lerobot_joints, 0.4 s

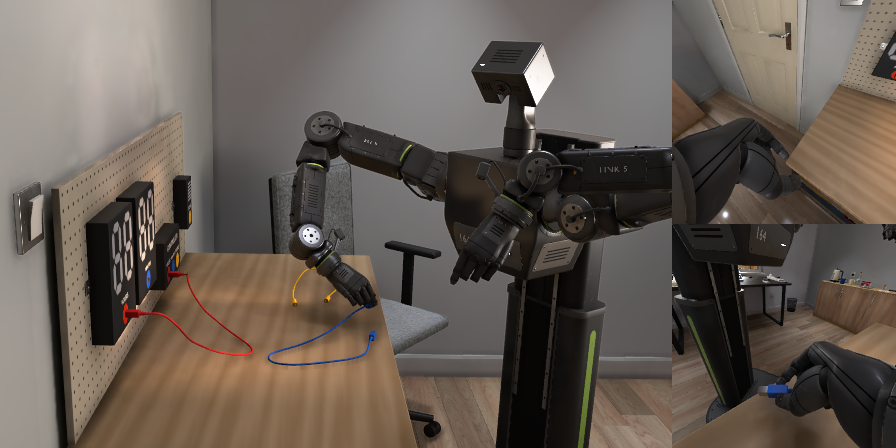R joints -55 122 14 121 150 -53 -75, 247 -235 54, -58 -2 -81, -4 100 0, 0, tips 6 31 103, 14 49 105, 5 38 53, -9 35 48, -18 34 43. L joints -2 113 17 133 99 -54 91, 419 233 281, 1 -55 -84, -87 -41 26, 13, tips 12 -21 104, 13 -57 105, 6 -36 62, -8 -34 55, -18 -32 50. Torso joints 677. Base. Camera 1252 1103 654, -54 -80 -24, -83 56 3
{"right_j1.pos": -55.5, "right_j2.pos": 121.7, "right_j3.pos": 14.2, "right_j4.pos": 120.7, "right_j5.pos": 149.9, "right_j6.pos": -52.9, "right_j7.pos": -74.9, "right_grip.pos": 0, "right_thumb_x.pos": 6.0, "right_thumb_y.pos": 31.2, "right_thumb_z.pos": 103.5, "right_index_x.pos": 14.0, "right_index_y.pos": 49.4, "right_index_z.pos": 105.3, "right_middle_x.pos": 5.3, "right_middle_y.pos": 37.7, "right_middle_z.pos": 52.9, "right_ring_x.pos": -8.7, "right_ring_y.pos": 34.8, "right_ring_z.pos": 47.7, "right_little_x.pos": -17.9, "right_little_y.pos": 34.0, "right_little_z.pos": 43.1, "left_j1.pos": -2.2, "left_j2.pos": 113.1, "left_j3.pos": 17.0, "left_j4.pos": 133.1, "left_j5.pos": 98.7, "left_j6.pos": -54.0, "left_j7.pos": 91.1, "left_grip.pos": 16, "left_thumb_x.pos": 12.2, "left_thumb_y.pos": -21.4, "left_thumb_z.pos": 104.2, "left_index_x.pos": 12.5, "left_index_y.pos": -57.1, "left_index_z.pos": 105.3, "left_middle_x.pos": 5.7, "left_middle_y.pos": -36.1, "left_middle_z.pos": 62.3, "left_ring_x.pos": -8.4, "left_ring_y.pos": -33.9, "left_ring_z.pos": 55.3, "left_little_x.pos": -18.0, "left_little_y.pos": -32.3, "left_little_z.pos": 49.5, "t1.pos": 677.1, "forward.pos": 0.0, "left.pos": 0.0, "turn_left.pos": 0.0}

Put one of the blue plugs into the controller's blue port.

{"right_j1.pos": -49.4, "right_j2.pos": 119.6, "right_j3.pos": 9.7, "right_j4.pos": 123.2, "right_j5.pos": 149.1, "right_j6.pos": -50.3, "right_j7.pos": -69.1, "right_grip.pos": 0, "right_thumb_x.pos": 9.9, "right_thumb_y.pos": 40.3, "right_thumb_z.pos": 100.7, "right_index_x.pos": 14.8, "right_index_y.pos": 40.9, "right_index_z.pos": 102.1, "right_middle_x.pos": 5.3, "right_middle_y.pos": 37.5, "right_middle_z.pos": 53.3, "right_ring_x.pos": -9.0, "right_ring_y.pos": 35.0, "right_ring_z.pos": 47.4, "right_little_x.pos": -17.4, "right_little_y.pos": 33.5, "right_little_z.pos": 43.2, "left_j1.pos": -2.0, "left_j2.pos": 113.0, "left_j3.pos": 16.9, "left_j4.pos": 133.1, "left_j5.pos": 98.7, "left_j6.pos": -54.1, "left_j7.pos": 91.2, "left_grip.pos": 16, "left_thumb_x.pos": 12.4, "left_thumb_y.pos": -21.8, "left_thumb_z.pos": 105.1, "left_index_x.pos": 12.2, "left_index_y.pos": -56.7, "left_index_z.pos": 105.4, "left_middle_x.pos": 5.6, "left_middle_y.pos": -36.0, "left_middle_z.pos": 62.3, "left_ring_x.pos": -8.5, "left_ring_y.pos": -34.7, "left_ring_z.pos": 54.8, "left_little_x.pos": -17.6, "left_little_y.pos": -32.3, "left_little_z.pos": 49.0, "t1.pos": 677.2, "forward.pos": 0.1, "left.pos": 0.0, "turn_left.pos": 0.0}
